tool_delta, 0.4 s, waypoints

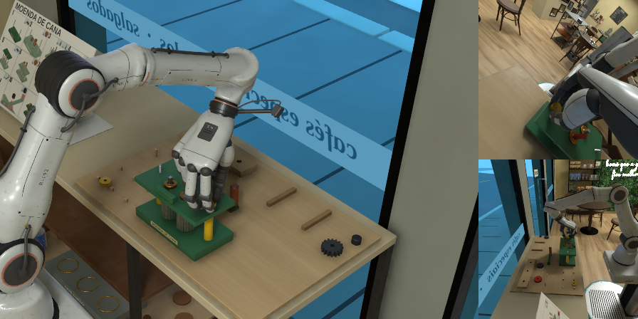R -15 1025 1321, 1 100 -1, -52 0 -85, 20, tips 21 44 176, 34 84 178, 8 87 178, -15 61 79, -31 60 72. Base. Camera 1176, 3 57 82, 100 -5 0

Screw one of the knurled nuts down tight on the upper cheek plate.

R499501499499498591485t501521493i498489496m500487494r500500500l501500500 B500500500
